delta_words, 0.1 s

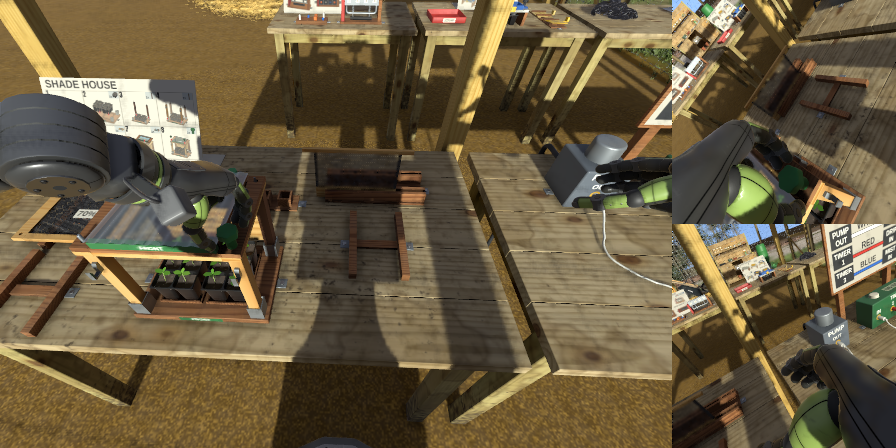R 376 293 339, -55 58 60, 73 0 68, 79, tips 15 0 124, 21 94 125, 4 94 125, -12 93 122, -28 95 107. L -162 337 294, -3 100 1, -52 -1 -85, 42, tips 15 -18 124, 24 -75 125, 7 -76 126, -10 -40 66, -22 -39 59. Base. Head 2 48. Camera 609, 0 74 67, 100 0 0

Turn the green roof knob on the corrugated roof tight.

R right 0 open 1t500501500i500500500m501500500r500500500l500500500 L left 1 tipaway 1 ccw 21t500500500m500500500r500500499l501500499 B500500500
